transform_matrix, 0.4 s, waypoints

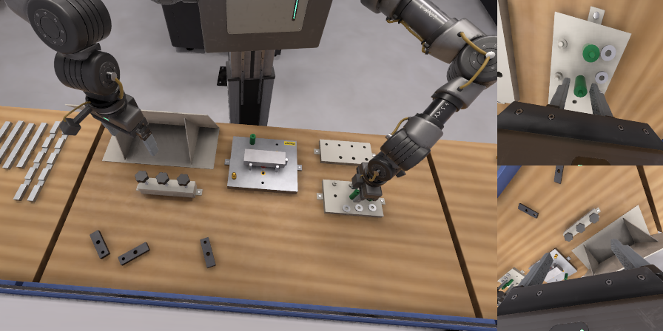R 430 -360 333, 0 0 -100, -56 -83 0, 110. L 519 291 52, 0 0 -100, 98 -18 0, 38. Base. Camera 811 -139 857, -47 8 -88, 11 99 3
right matrix: 0.825 -0.565 0.002 0.430 -0.565 -0.825 0.001 -0.360 0.001 -0.002 -1.000 0.333; gripper: 0.110
left matrix: 0.184 0.983 0.001 0.519 0.983 -0.184 -0.001 0.291 -0.001 0.001 -1.000 0.052; gripper: 0.038
base: 0.000 0.000 0.000

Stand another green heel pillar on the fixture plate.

right matrix: 0.825 -0.564 0.002 0.430 -0.564 -0.825 0.001 -0.360 0.001 -0.002 -1.000 0.333
left matrix: 0.184 0.983 0.001 0.520 0.983 -0.184 -0.002 0.291 -0.002 0.001 -1.000 0.057; gripper: 0.000
